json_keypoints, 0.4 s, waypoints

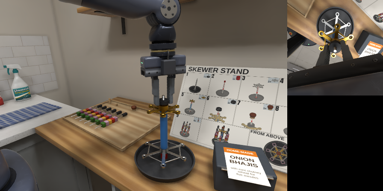R 464 -263 1122, 0 0 -100, 83 -56 0, 29. Base. Camera 103 -505 1272, 72 63 -30, 64 -76 -5
{"arm": {"points": [464.6, -263.3, 1242.0, 444.0, -249.5, 1122.1, 484.8, -277.1, 1122.0]}, "base": [0.0, 0.0, 0.000]}

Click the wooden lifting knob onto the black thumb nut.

{"arm": {"points": [464.7, -263.2, 1243.8, 438.1, -245.9, 1123.9, 490.5, -280.7, 1123.7]}, "base": [0.1, 0.2, 0.000]}
